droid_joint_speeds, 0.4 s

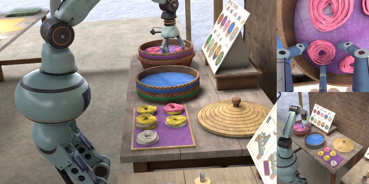R joints -32 40 86 -5 48 -13, 473 299 114, 0 0 -100, 67 74 0, 82, tips 0 -50 147, 42 24 147, -42 25 147. Torso joints 287. Base. Camera 387 -1579 690, -5 92 -38, 100 2 -8

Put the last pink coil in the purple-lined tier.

[0.00, -0.14, -0.01, 0.01, 0.15, -0.03, 0.40, 0.000, -0.004, 0.000, 0.004, 0.003, 0.000, -0.005, 0.004, 0.000, 0.000, 0.000, 0.000, 0.000]
